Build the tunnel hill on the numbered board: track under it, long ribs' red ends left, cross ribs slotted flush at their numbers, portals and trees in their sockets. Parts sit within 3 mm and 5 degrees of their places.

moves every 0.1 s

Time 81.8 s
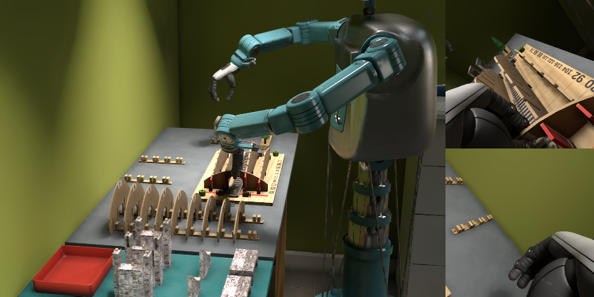C518 R497652874500600500400500498026t515527624i524567626m507567626e581596916 L506686760496600509484508402000t515460624i524446625m506445625e552616690

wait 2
L500501500t501495498i499503499m500502499
L500500500t501500500i500500501m500501500
L500499500t500501500i500499500m500499500
L500498500t500502500i500498500m500498500
L500492499t500502500i500497500m500497500
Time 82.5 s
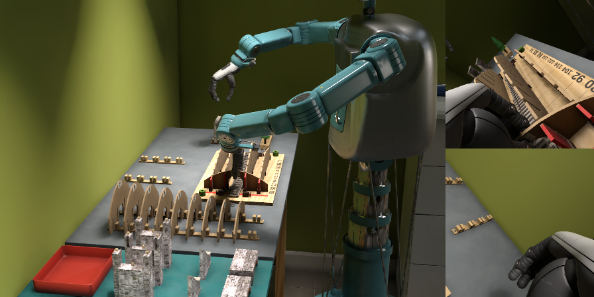C518 R497652874500600500400500498026t515527624i524567626m507567626e581596916 L506686760496600509484508402003t515462625i524445626m506444625e552616690

L500484499t500503500i500497500m500497500
L500476500t500505500i500495500m500495500
L500473499500499500500e499483490
L500476491500493500500
L500483481501487499500
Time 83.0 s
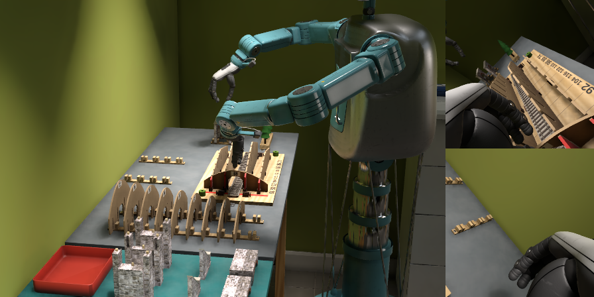C518 R497652874500600500400500498026t515527624i524567626m507567626e581596916 L506675758495600509488508401013t515467624i524439626m506439625e553609685

L501492474501484499500
L501500472500483499500
L501503472500482499500
L501503472501482499500
L501503472501482500500e519491481
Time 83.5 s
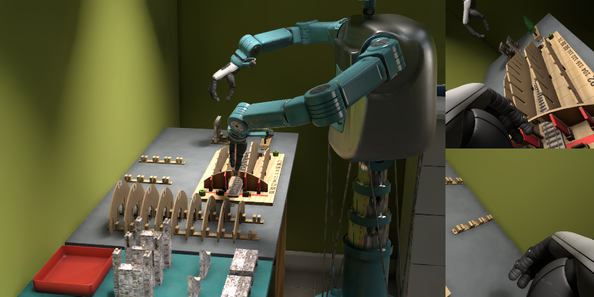C518 R497652874500600500400500498026t515527624i524567626m507567626e581596916 L506673744494600508520509402014t515468624i524439626m506438625e563606672

L500503471500481500500e519491482
L500502471500481499500e518492484
L501503472500482499500e518493485
L500502472500482499500e517492487
L501503471500482499500
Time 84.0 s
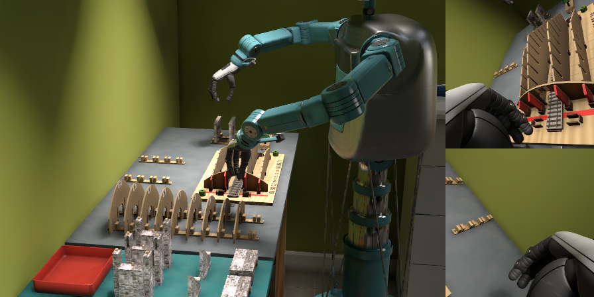C518 R497652874500600500400500498026t515527624i524567626m507567626e581596916 L506675729493600506552509415014t515468624i524439626m506438625e572602664

L501502471500482500500
L501503472500482499500
L500503472501481499500
L500503472501481500500
L501502472500482500500
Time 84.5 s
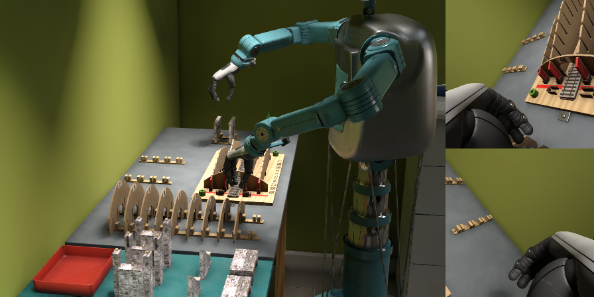C518 R497652874500600500400500498026t515527624i524567626m507567626e581596916 L506676713492600505577509437014t515468624i524439626m506438625e581600658

L501502471500482499500
L500503471500481499500
L500503472500481499500
L501503472500481499500
L501502473500482499500
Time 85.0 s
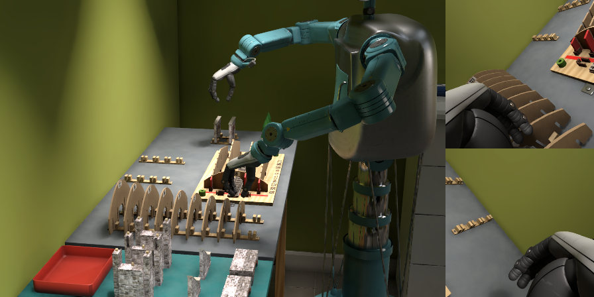C518 R497652874500600500400500498026t515527624i524567626m507567626e581596916 L506678698493600502594507467014t515468624i524439626m506438625e589600656

L500502478500485500500
L500501484500489500500
L500501491
hold
L500500500500500500500
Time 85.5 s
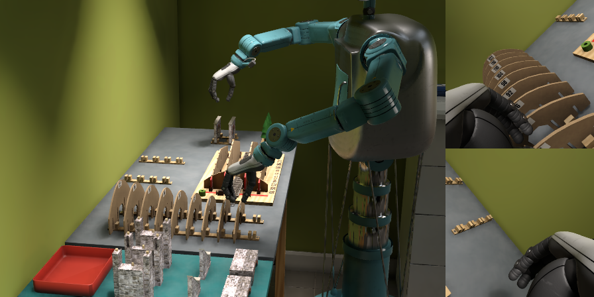C518 R497652874500600500400500498026t515527624i524567626m507567626e581596916 L506678691493600501598507483014t515468624i524439626m506438625e591600655

hold
L500500500
L500505500
L501512501
L501516501
L500517500
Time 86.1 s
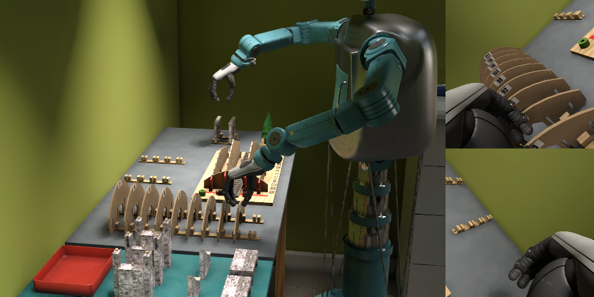C518 R497652874500600500400500498026t515527624i524567626m507567626e581596916 L507682691493600501598507483014t515468624i524439626m506438625e590602655

L500514500t500494500i499506500m500505500
L500507500
L500502499i500506500m500505500
Lt500495500i500506500m500506500
Lt500495500i500506500m500505500
